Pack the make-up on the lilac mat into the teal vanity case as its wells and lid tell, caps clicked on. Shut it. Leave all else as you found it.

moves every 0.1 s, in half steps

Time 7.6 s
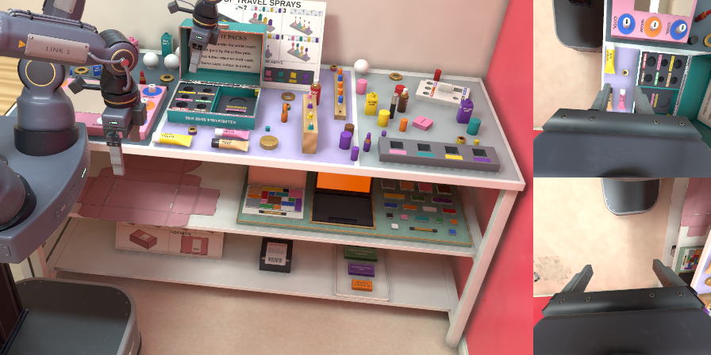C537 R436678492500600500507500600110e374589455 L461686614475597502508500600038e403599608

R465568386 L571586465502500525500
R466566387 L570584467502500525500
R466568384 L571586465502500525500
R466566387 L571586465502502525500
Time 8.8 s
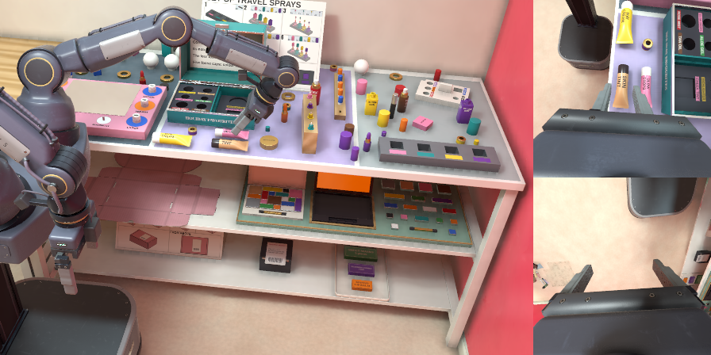C537 R423708445500600500507500600110e370591448 L488723600443582505509500600038e448646595

hold
hold
R497498501 L497498501
hold
R497498501 L497496501
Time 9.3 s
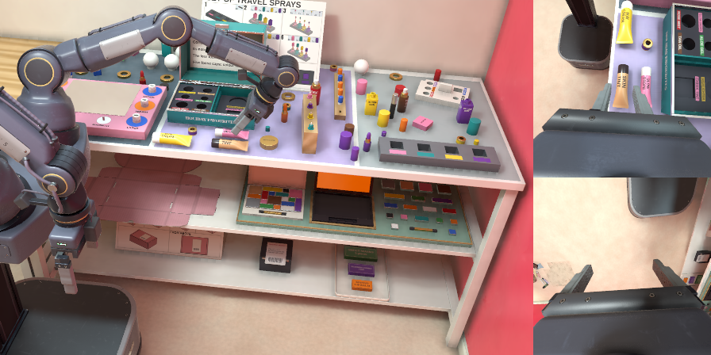C537 R423707445500600500507500600110e369591448 L488723600443582505509500600038e448646596

hold
L497498501
hold
L494508501
L491522503
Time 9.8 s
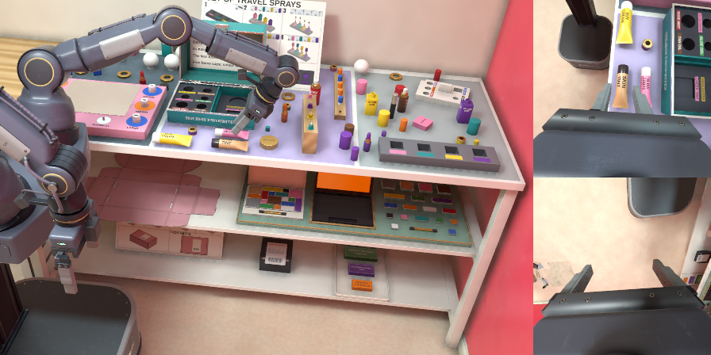C537 R423707445500600500507500600110e369591448 L488723600443582505509500600038e448646596

L485536505499500502500
L479548503
L477550502
L480542501
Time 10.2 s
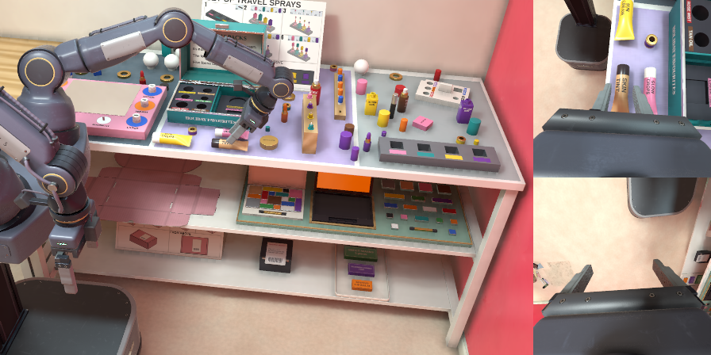C537 R423707445500600500507500600110e369591448 L484733601442582505509500600038e449648597

L482534502
L484528502
L490518501
hold
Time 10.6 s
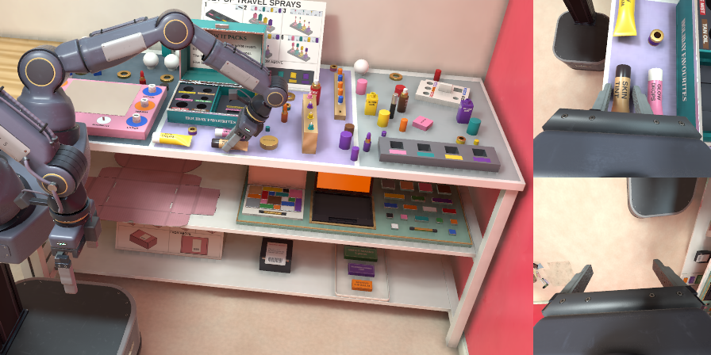C537 R423707445500600500507500600110e369591448 L481739601442582505509500600038e449649598

hold
hold
L498498499500500500497
hold
hold
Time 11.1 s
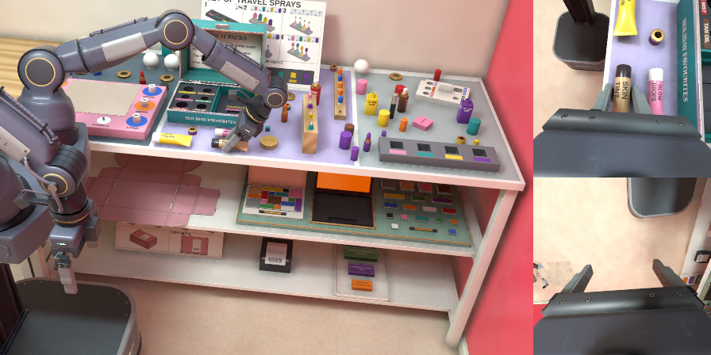C537 R423707445500600500507500600110e369591448 L481739601442582505509500600035e449649598

L497498501501500498497
hold
L497498501500500500497
hold
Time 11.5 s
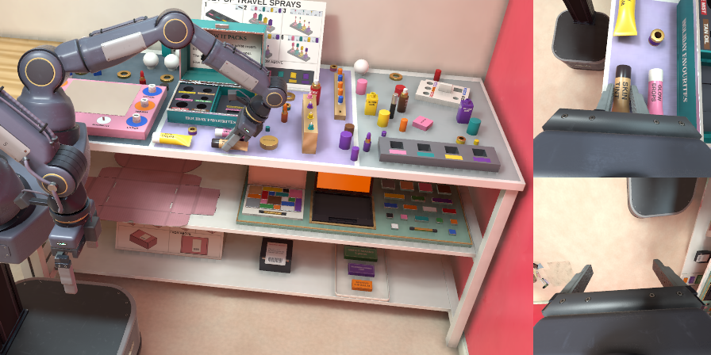C537 R423707445500600500507500600110e369591448 L481739601443582505509500600029e449649598

L500500500500500500497
hold
L498498499500500500497
hold
hold
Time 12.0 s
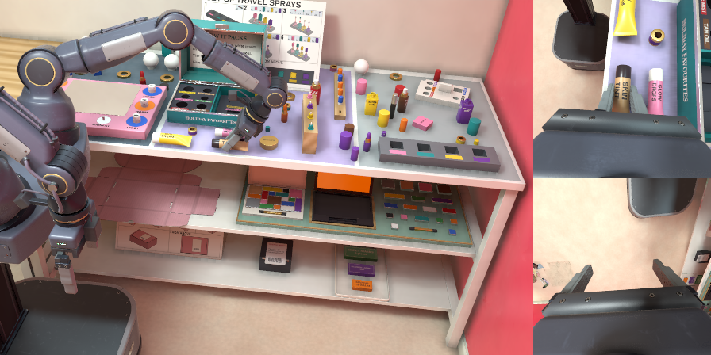C537 R423707445500600500507500600110e369591448 L481739601442582505509500600027e449649598

L497488501
L498472503499500497500
L493450517500494486500
L487432542499484468500
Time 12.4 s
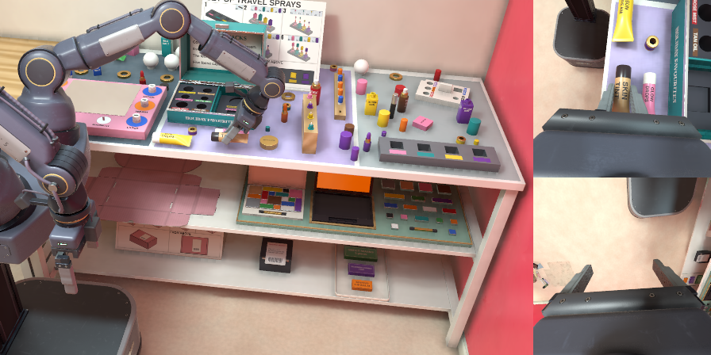C537 R423707445500600500507500600110e369591448 L481732604448586503506500600027e446643600

L480420563499476454500
L477418576500472445500
L477428583506470439500
L478446584508470441500
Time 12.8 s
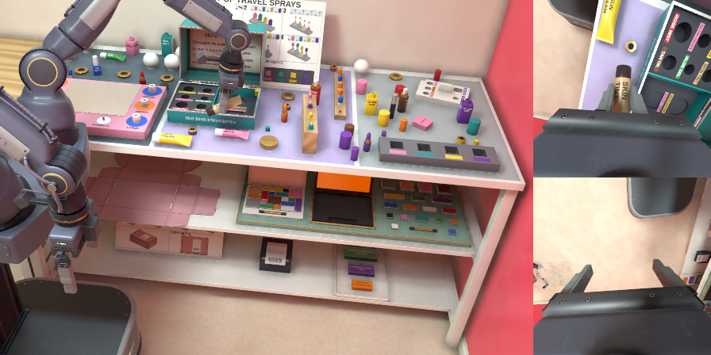C537 R423707445500600500507500600110e369591448 L476717620487599499485499599027e424616611

L478464588511470440500
L478480588515470441500
L477492590520470441500
L476496592523470443500
